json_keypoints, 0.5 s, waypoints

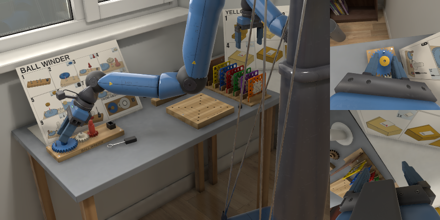R 550 -177 164, 0 0 -100, 0 -100 0, 94. L 274 689 66, 1 64 -77, 100 -1 1, 37. Base. Camera -1037 717 776, 85 -26 -45, -33 -94 -7
{"right": {"points": [549.7, -177.2, 284.1, 549.7, -120.2, 164.1, 549.7, -234.2, 164.1]}, "left": {"points": [272.4, 612.3, 158.1, 302.5, 688.6, 66.0, 245.5, 689.3, 65.7]}, "base": [0.0, 0.0, 0.000]}

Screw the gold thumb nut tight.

{"right": {"points": [549.7, -177.3, 284.3, 549.7, -120.3, 164.3, 549.7, -234.3, 164.3]}, "left": {"points": [272.9, 614.7, 180.3, 301.0, 694.8, 90.8, 246.7, 681.1, 79.8]}, "base": [0.0, 0.1, 0.000]}
